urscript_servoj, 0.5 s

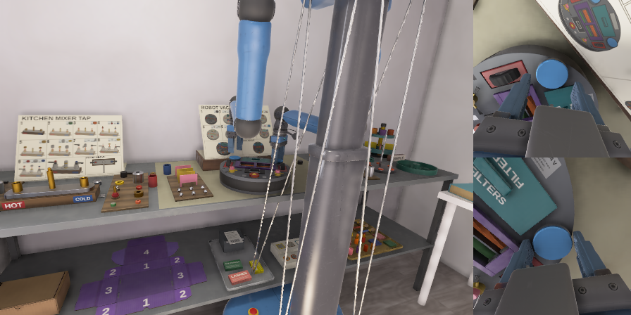R joints -33 -9 109 0 -100 -4, 333 -51 87, 0 1 -100, 61 -80 0, 64. L joints -12 0 107 0 -107 50, 424 141 126, 0 0 -100, 61 -79 0, 64. Torso joints 811. Base. Camera -698 539 422, 90 -33 -28, -33 -94 4
servoj([-0.5740, -0.1508, 1.8968, 0.0039, -1.7401, -0.0758]) # right
rq_move(83) # right
servoj([-0.2142, -0.0005, 1.8664, -0.0037, -1.8618, 0.8668]) # left
rq_move(82) # left
set_torso([0.811])
set_base([0.000, 0.000, 0.0000])

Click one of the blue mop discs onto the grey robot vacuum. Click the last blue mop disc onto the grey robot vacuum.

servoj([-0.5662, -0.1487, 1.9596, 0.0045, -1.8055, -0.0831]) # right
servoj([-0.1243, -0.0090, 1.8936, -0.0028, -1.8799, 0.7772]) # left
